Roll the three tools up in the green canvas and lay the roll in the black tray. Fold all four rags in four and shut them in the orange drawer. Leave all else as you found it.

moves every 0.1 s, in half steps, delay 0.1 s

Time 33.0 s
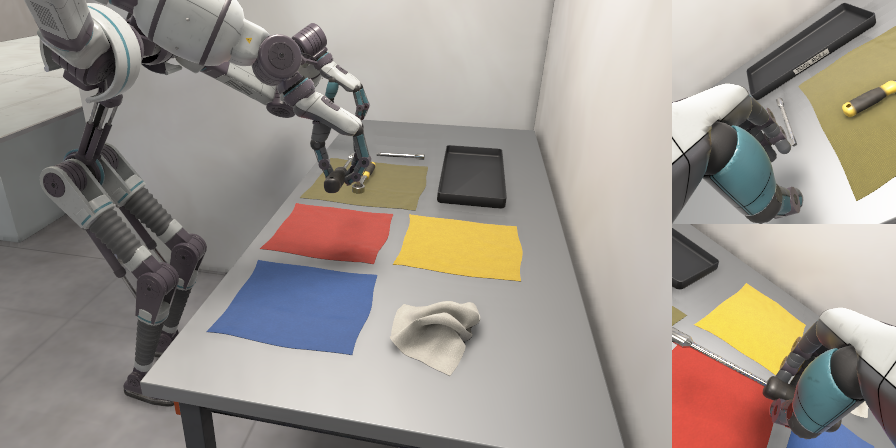C526 R503601517500600500598500479020t522540652i529579654m506582655e374499511 L509616673500600499402500521045t521474653i530409654m506409654e452624769

hold
hold
hold
hold
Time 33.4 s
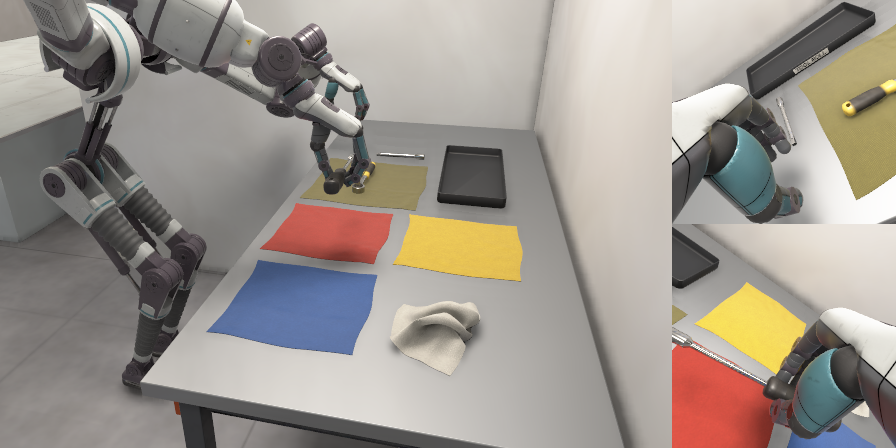C526 R503602516500600500598500479020t522540652i529579654m506582655e374499511 L509616672500600500402500521045t521474653i530409654m506409654e452624769

hold
hold
hold
hold
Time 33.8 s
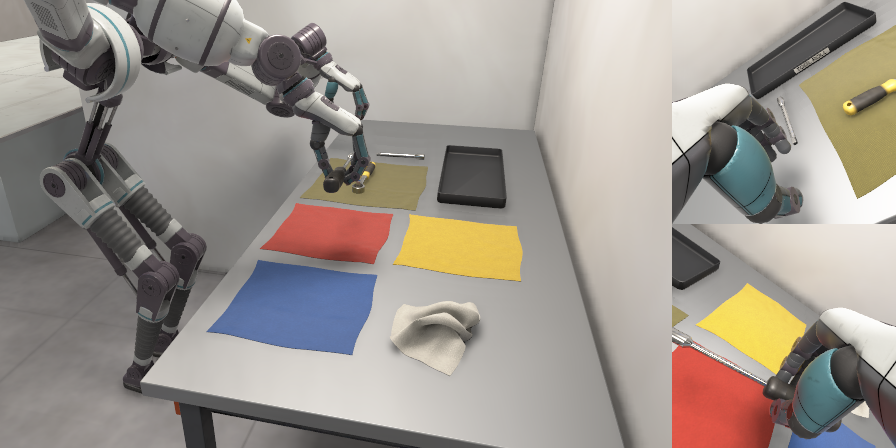C526 R503601517500600500598500479020t522540652i529579654m506582655e374499511 L509616672500600499402500521045t521474653i530409654m506409654e452624770

R498498498
R493496495
R488494488500502500500
R482492481500504500500
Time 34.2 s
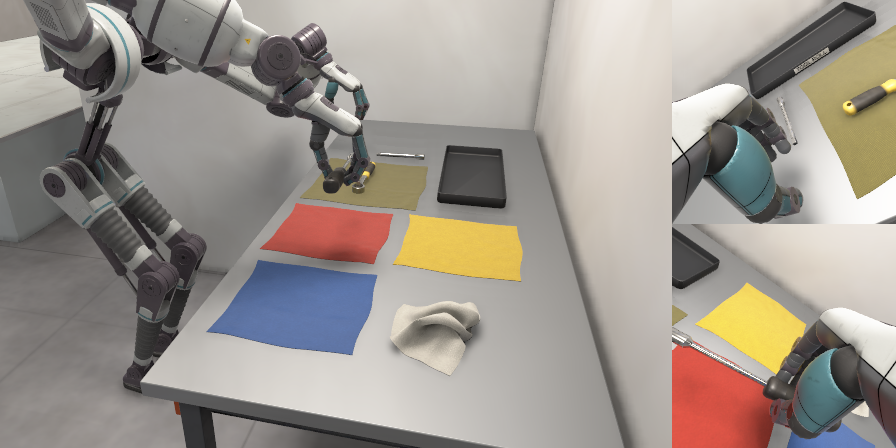C526 R503601516500600500598500479020t522540652i529579654m506582655e373499511 L509616672500600500402500521045t521474653i530409654m506409654e452624770

R479492475500504500500
R472490471500506500500
R468490467500506500500
R463488466500506500500
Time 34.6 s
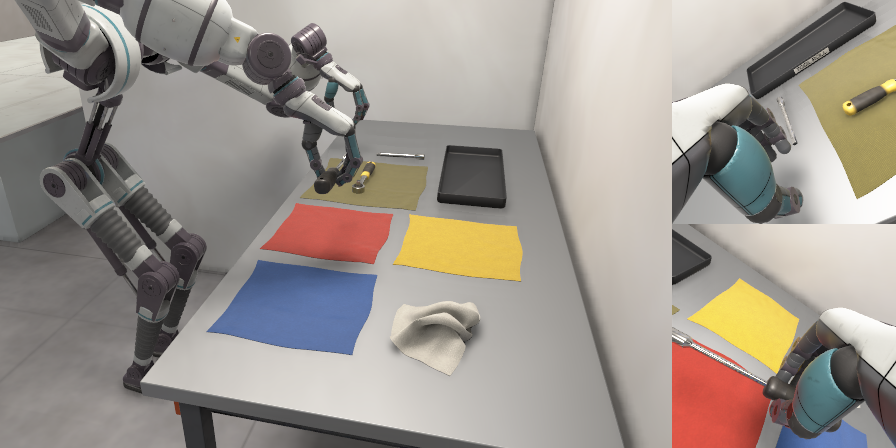C526 R498600511501600500597499476020t522540652i529579654m506582655e368499509 L509616672500600499402500521045t521474653i530409654m506409654e452624770

R461490464500506500500e452518480
R457490463500508502500e448520481
R452494462500508502500
R452494462500508500500
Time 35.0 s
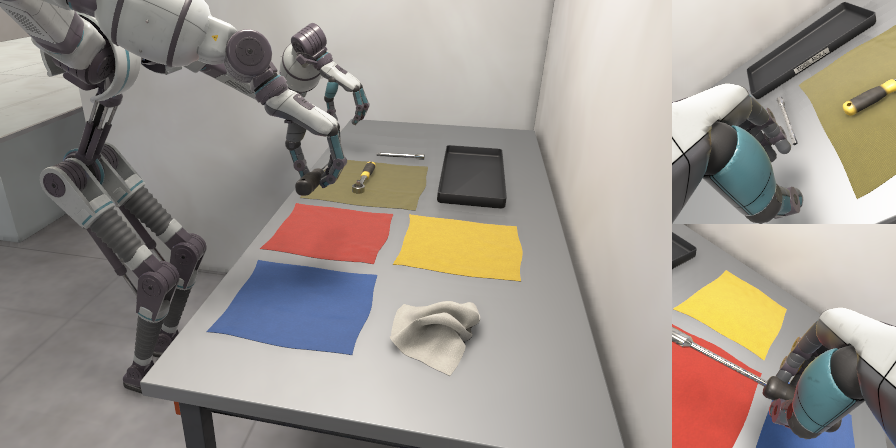C526 R490598504501600500596499471020t522540652i529579654m506582655e358502505 L509616672500600499402500521045t521474653i530409654m506409654e452624770

R451494464500508500500e442524484
R450498469500508502500e442530482
R448502471500508502500e442536482
R450504473500508500500
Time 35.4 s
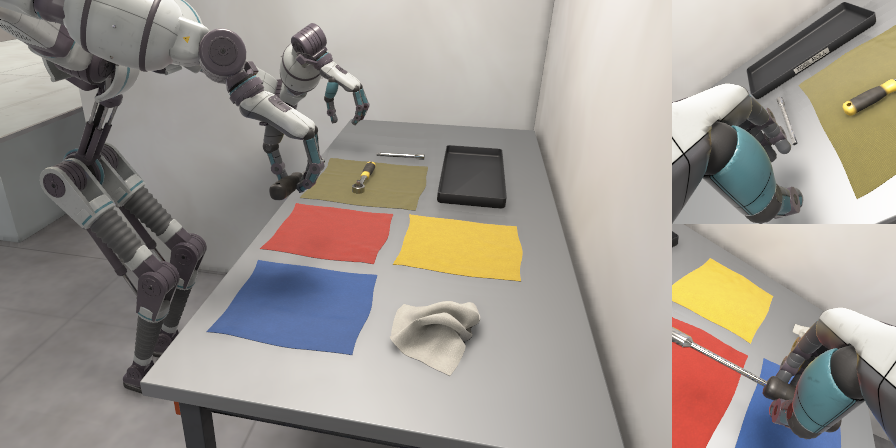C526 R480597496500600500594500466020t522540652i529579654m506582655e345507502 L509616672500600499402500521045t521474653i530409654m506409654e452624770

R451510476500506500500
R454510482500506502500e449540487
R457512488500506502500e453546486
R462516491e455548488
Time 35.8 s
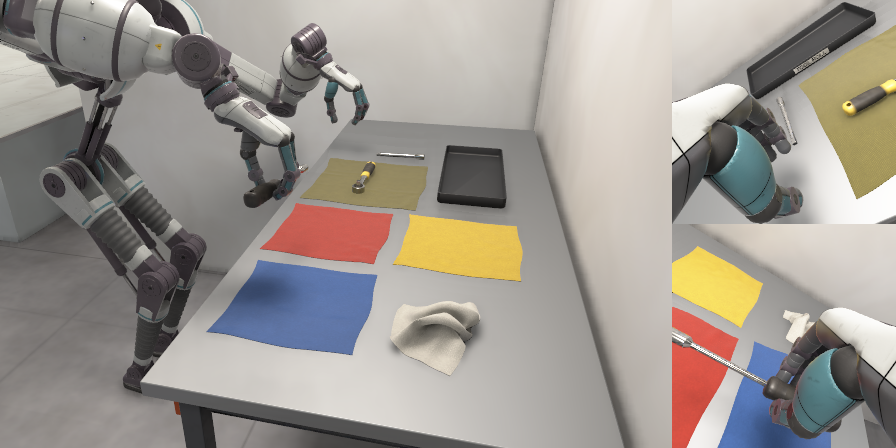C526 R470598491501600500592499461020t522540652i529579654m506582655e333515499 L509616672500600499402500521045t521474653i530409654m506409654e452624770

R464516494500504500500e460546491
R467518500500504502500e466544492
R472518505e468546492
R475520509500502502500e474544493
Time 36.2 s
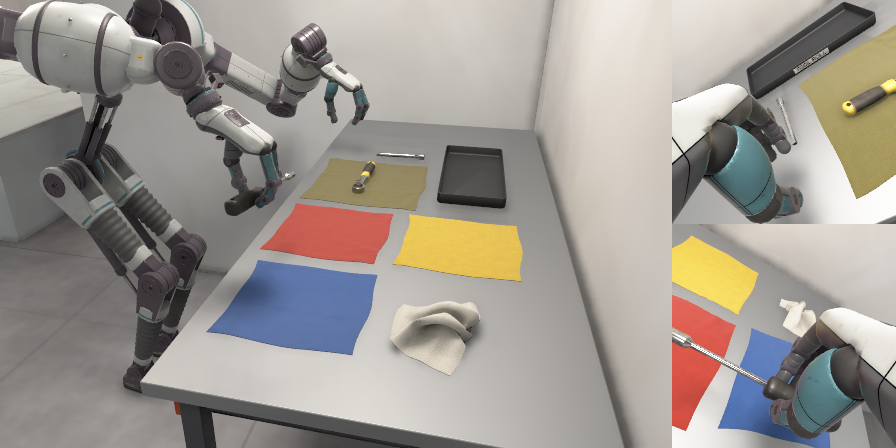C526 R462602490501600500591499458020t522540652i529579654m506582655e325525497 L509616672500600499402500521045t521474653i530409654m506409654e452624770

R479524516e479542494
R482526526e480546493
R488534545500498500500e486564490
R499534559498494500500e496582487
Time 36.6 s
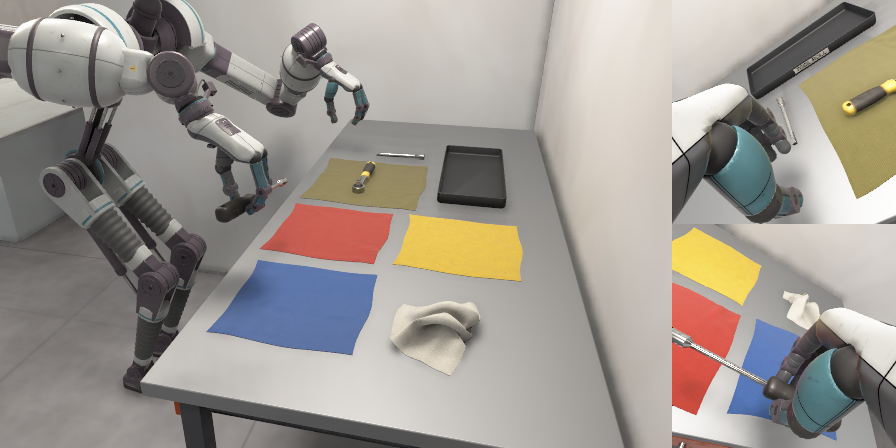C526 R457607493500600500590500457020t522540652i529579654m506582655e320535495 L509616672500600499402500521045t521474653i530409654m506409654e452624770

R509528561500494500500e508592486
R517518558500494502500e522592488
R520512555500492502500
R522506551500492500500e529580493
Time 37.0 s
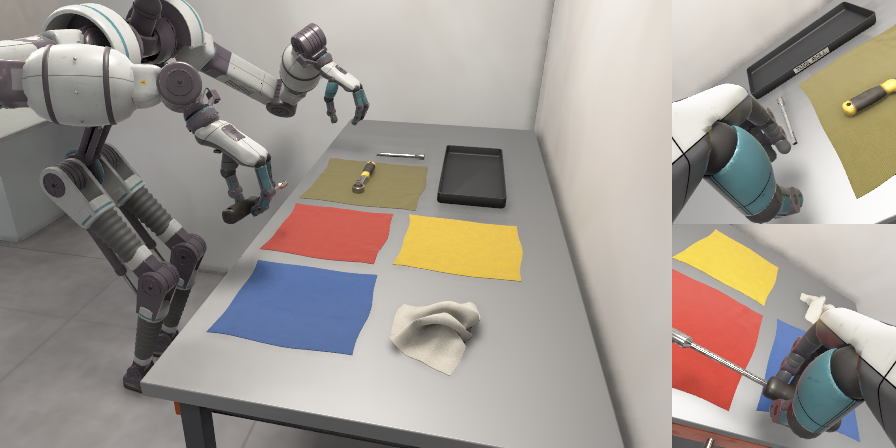C526 R459613505500600500592500460020t522540652i529579654m506582655e321552493 L509616672500600500402500521045t521474653i530409654m506409654e452624770

R522500551500492500500e534570496
R522496551500492500500e536560497
R521496549500492500500e538552499
R523496547502492500500e541546501
